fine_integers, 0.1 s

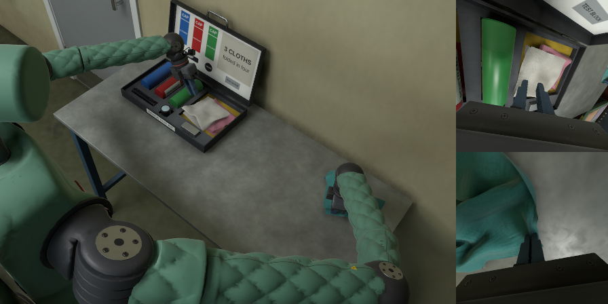R 816 -404 13, 0 0 -100, -90 -43 0, 2. L 862 307 92, 0 -47 -88, 1 -88 47, 18. Base. Camera -34 -569 1317, 49 37 -79, 64 -77 3
81639,-40379,1327,-26557,16773,27,206,86160,30698,9235,26507,82,-9,1830,0,0,0

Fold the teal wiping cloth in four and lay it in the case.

81581,-40377,2424,-26525,16753,-75,453,85914,30613,9935,26501,-176,27,4430,-1,3,5
